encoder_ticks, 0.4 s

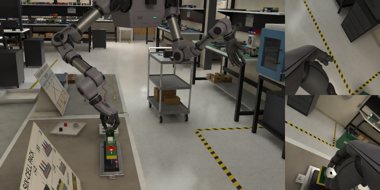R joints -28 49 98 77 -40 -53, 296 -450 108, -1 0 -100, 76 65 -1, 19, tips 14 30 124, 22 65 125, 5 64 124, -11 40 59, -27 37 53. L joints 17 0 114 -20 -106 141, 526 348 388, 81 -4 -58, 44 -61 66, 96, tips 15 12 123, 26 -105 124, 5 -106 125, -16 -106 122, -40 -102 103. Torso joints 766. Base. Camera 1371 -1273 672, -69 67 -29, 69 72 2
1724,2603,3160,2929,1593,1441,19,14,30,124,22,65,125,5,64,124,-11,40,59,-27,37,53,2243,2048,3343,1818,839,3657,96,15,12,123,26,-105,124,5,-106,125,-16,-106,122,-40,-102,103,766,0,0,2048

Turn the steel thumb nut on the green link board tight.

1657,2468,3215,2341,1712,2176,5,17,45,120,21,56,123,5,58,122,-11,41,57,-27,39,52,2244,2047,3343,1816,839,3657,96,15,12,123,26,-105,124,5,-106,125,-16,-106,122,-40,-102,103,766,0,0,2048
